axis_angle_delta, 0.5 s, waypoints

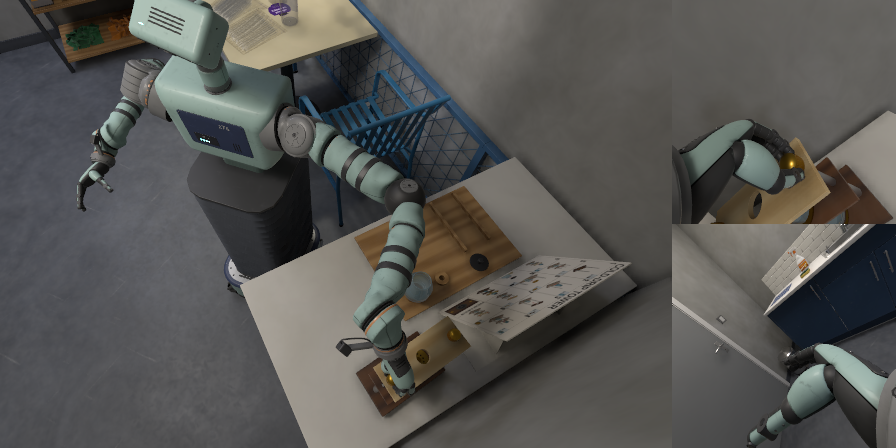R 296 -334 197, 67 73 -10, 69 -67 -27, 81, tips 13 -10 103, 18 89 104, 3 90 105. L 510 602 300, -1 0 -100, -57 -82 0, 17, tips 17 -25 104, 20 -55 105, 5 -54 105. Base. Camera 628 492 1115, -46 -13 -88, -31 95 3

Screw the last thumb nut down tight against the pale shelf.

right position: 0.1 -0.1 0.0; rotation: 0.93 0.15 -0.34 0.1
left position: 0.1 0.0 0.0; rotation: -0.22 -0.12 -0.97 0.8; gripper: 1.7; thumb: 0.0 0.1 0.0; index: 0.0 -0.1 0.0; middle: -0.1 0.0 0.0
